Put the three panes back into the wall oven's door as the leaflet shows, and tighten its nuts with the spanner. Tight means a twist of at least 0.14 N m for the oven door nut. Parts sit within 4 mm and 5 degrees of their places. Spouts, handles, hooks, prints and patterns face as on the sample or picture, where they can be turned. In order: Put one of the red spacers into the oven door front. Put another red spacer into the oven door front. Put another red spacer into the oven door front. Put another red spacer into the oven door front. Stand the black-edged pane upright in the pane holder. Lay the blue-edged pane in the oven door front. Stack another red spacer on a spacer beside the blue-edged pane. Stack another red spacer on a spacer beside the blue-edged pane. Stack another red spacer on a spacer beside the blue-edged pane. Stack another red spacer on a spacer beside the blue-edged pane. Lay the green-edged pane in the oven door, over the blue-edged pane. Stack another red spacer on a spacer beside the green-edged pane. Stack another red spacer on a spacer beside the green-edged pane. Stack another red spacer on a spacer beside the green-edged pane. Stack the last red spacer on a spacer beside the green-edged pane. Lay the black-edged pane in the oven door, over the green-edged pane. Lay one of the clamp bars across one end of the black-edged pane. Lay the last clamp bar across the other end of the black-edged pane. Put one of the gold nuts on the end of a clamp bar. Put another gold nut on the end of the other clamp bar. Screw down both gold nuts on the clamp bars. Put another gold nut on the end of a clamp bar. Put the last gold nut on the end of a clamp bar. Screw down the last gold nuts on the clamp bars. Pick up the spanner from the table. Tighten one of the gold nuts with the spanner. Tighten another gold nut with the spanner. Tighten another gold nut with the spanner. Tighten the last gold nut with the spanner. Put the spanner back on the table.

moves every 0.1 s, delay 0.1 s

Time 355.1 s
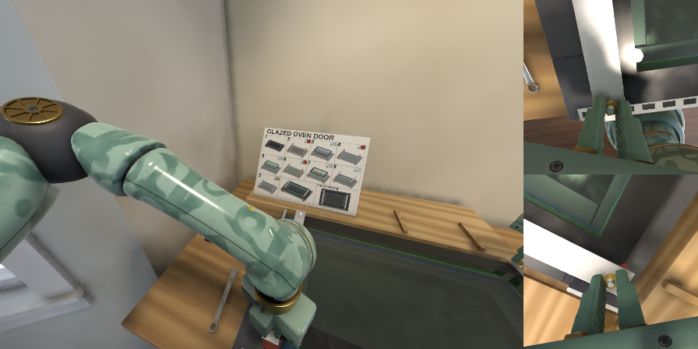C530 R663603316500600500474500597012e633546249 L505604288500600501568500427013e440518300 E500530

R499499500501551500500 L499500499500548499500
R499499500500551500500 L499500499500549500500
R499499499500551501500 L499500500500548500500
R499499500500551500500 L499500500499548500500e495523504
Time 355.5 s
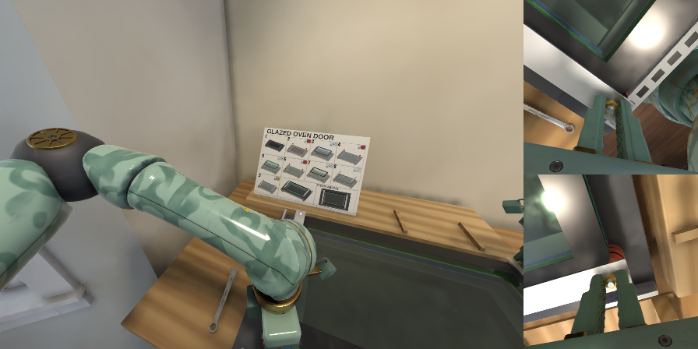C530 R662603316500600501551499586012e633545249 L505604288500600500500500400013e437527303 E500530

R499499500500552500500 L499500500500549500500
R499499500500552500500 L499500500500549500500
R499499500500551500500 L499500500500548500500
R499499500500551500500 L499500500500548500500
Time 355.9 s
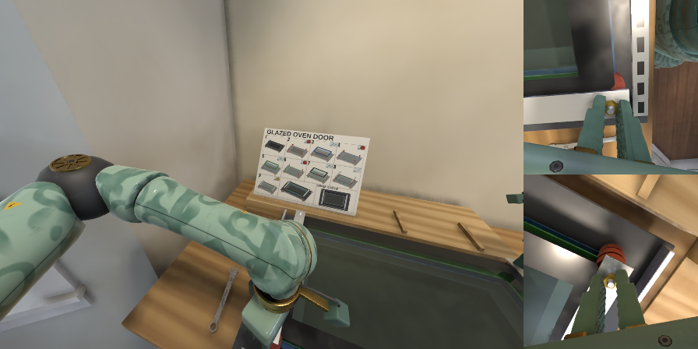C530 R662604316500600501597500524012e633545250 L505604288500600499432499427013e435537305 E500530

R499499500501552500500 L499500500500549500500e499521501
R499499500500552500500 L499500500500549500500
R499499500500551501500 L499500500500548500500
R499499500500551500500e500496501 L500500500500548500500
